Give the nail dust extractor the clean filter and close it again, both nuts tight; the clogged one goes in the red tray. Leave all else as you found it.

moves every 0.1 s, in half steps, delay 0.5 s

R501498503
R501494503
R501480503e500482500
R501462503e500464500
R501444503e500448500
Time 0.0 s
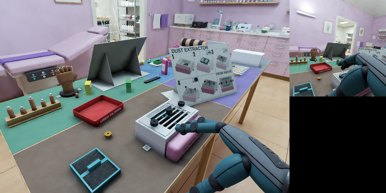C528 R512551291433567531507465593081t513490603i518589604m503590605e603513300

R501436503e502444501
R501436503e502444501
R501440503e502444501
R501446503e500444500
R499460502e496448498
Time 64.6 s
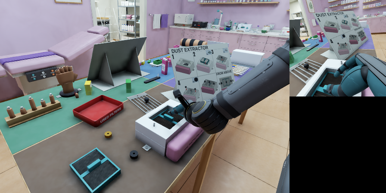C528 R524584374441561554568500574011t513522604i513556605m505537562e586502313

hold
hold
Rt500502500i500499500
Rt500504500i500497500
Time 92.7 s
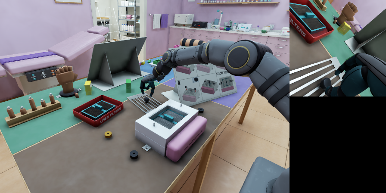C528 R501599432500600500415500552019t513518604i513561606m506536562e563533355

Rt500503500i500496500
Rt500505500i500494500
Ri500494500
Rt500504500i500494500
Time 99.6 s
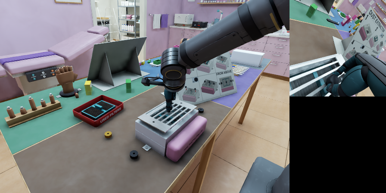C528 R520580377500600500531501595010t513524604i513554606m506538552e569495308

hold
hold
R502492501
R502488501501500498500
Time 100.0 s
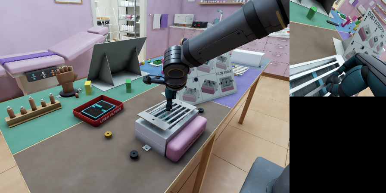C528 R520580377497600500530500595010t514524604i513554606m506538552e570495308

R500494500505498496500
R498504499508496493500
hold
R500506500505498496500
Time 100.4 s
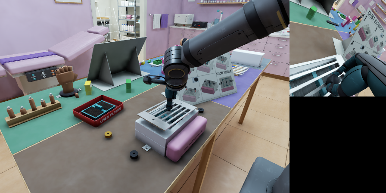C528 R521580376497600500530500595010t514524604i513554606m506538552e570495308

hold
hold
R499498502
hold
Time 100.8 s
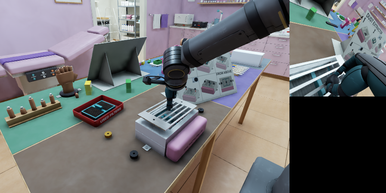C528 R521580376500600504529496596010t514524604i513554606m506538552e570495307

hold
R500500500
R500504500498500499500
R500506500
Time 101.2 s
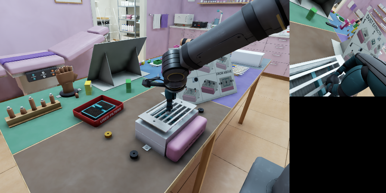C528 R521580376501600504528495596010t514524604i513554606m506538552e569495307

R499508502
R501510503
R501512503
R502512501
R499498502
